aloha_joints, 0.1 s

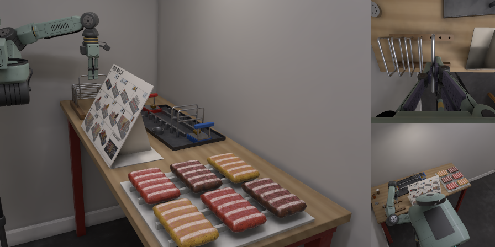R joints -95 110 66 111 62 104 -26, 559 228 173, 0 0 -100, 5 -100 0, 4. Torso joints 612. Base. Camera 275 -1334 505, 42 84 -34, 90 -43 5
[-1.661, 1.919, 1.151, 1.929, 1.082, 1.809, -0.457, 0.03, 0.612, 0.000, 0.000, 0.000]

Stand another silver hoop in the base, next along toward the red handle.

[-1.538, 1.978, 1.140, 1.841, 1.043, 1.834, -0.529, 0.00, 0.613, 0.000, 0.000, 0.000]
